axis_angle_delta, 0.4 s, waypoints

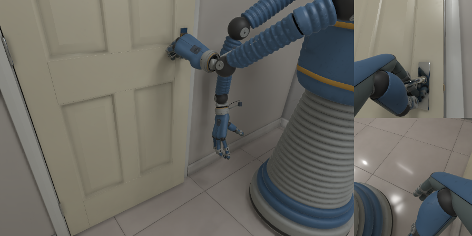R 335 -317 393, -58 21 -79, 80 34 -49, 154, tips 26 -17 196, 37 167 198, 7 168 200, -22 168 194. L 669 -443 966, -12 -87 -48, -60 45 -66, 0, tips 26 -64 196, 37 -88 200, 7 -85 199, -22 -93 193. Camera 1195 566 1265, -39 -77 -51, -90 44 3

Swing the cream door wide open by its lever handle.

right position: 0.0 0.0 0.0; thumb: 0.0 0.0 0.0; index: 0.0 0.0 0.0; ring: 0.0 0.0 0.0
left position: 1.3 8.7 1.1; rotation: 0.08 -0.91 -0.41 16.0; thumb: 0.3 -2.1 -0.8; index: -0.1 1.5 -0.6; middle: 0.0 0.6 -0.3; ring: 0.0 0.2 -0.1
